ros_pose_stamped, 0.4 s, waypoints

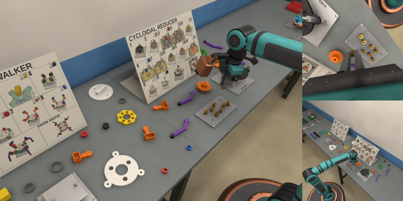R 523 100 99, 1 1 -100, -97 25 0, 13. Base. Camera -38 772 741, 63 -36 -69, -43 -90 7
pose: {position: {x: 0.5228, y: 0.0996, z: 0.0987}, orientation: {x: -0.614, y: 0.789, z: 0.002, w: 0.004}}
gripper: {position: 0.0129}
base: {forward: 0.0000, left: 0.0000, turn_left: 0.000}

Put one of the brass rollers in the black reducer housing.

pose: {position: {x: 0.5995, y: -0.0178, z: 0.1410}, orientation: {x: -0.634, y: 0.773, z: 0.001, w: 0.005}}
gripper: {position: 0.0004}
base: {forward: -0.0001, left: 0.0000, turn_left: 0.000}
